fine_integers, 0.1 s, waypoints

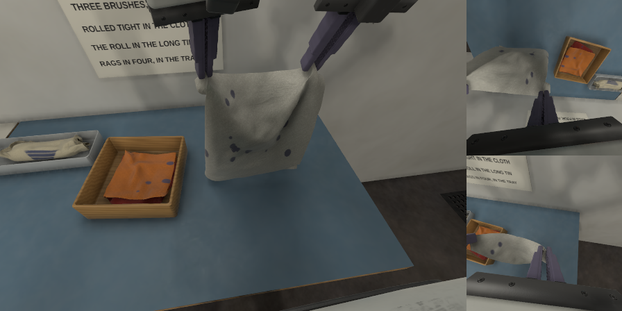R 493 -223 337, 43 5 -90, -1 -100 -6, 10. L 502 -25 338, 42 5 -91, -22 98 -4, 2. Base. Head -10 50. Camera 146 -14 519, 63 -11 -77, -18 -98 0
49337,-22310,33713,-30066,294,-6826,1020,50180,-2469,33786,-3055,26856,83,235,0,0,0,-1766,8710

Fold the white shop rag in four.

49930,-22247,33198,-30098,309,-6513,841,50824,-2319,33329,-4533,26883,593,360,0,-3,0,-1786,8708
